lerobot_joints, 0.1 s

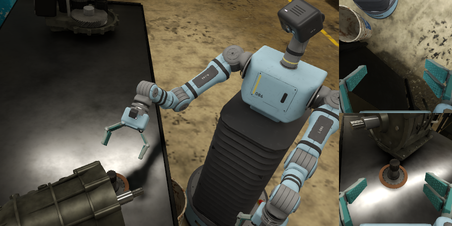R joints 50 20 82 -146 80 -21, 642 -281 110, 78 23 -58, 34 -94 9, 120. L joints 69 0 46 0 -114 0, 552 212 18, 0 0 -100, 0 100 0, 120. Torso joints 237. Camera 1113 157 883, -64 -38 -67, -60 79 13
{"right_j1.pos": 50.2, "right_j2.pos": 20.2, "right_j3.pos": 82.0, "right_j4.pos": -146.0, "right_j5.pos": 80.1, "right_j6.pos": -21.0, "right_grip.pos": 100, "left_j1.pos": 68.6, "left_j2.pos": 0.0, "left_j3.pos": 45.8, "left_j4.pos": 0.0, "left_j5.pos": -114.5, "left_j6.pos": 0.0, "left_grip.pos": 100, "t1.pos": 237.5}

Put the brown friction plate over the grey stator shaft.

{"right_j1.pos": 50.7, "right_j2.pos": 22.0, "right_j3.pos": 85.2, "right_j4.pos": -144.3, "right_j5.pos": 84.1, "right_j6.pos": -19.6, "right_grip.pos": 100, "left_j1.pos": 68.6, "left_j2.pos": 0.0, "left_j3.pos": 45.8, "left_j4.pos": 0.0, "left_j5.pos": -114.4, "left_j6.pos": 0.0, "left_grip.pos": 100, "t1.pos": 237.5}
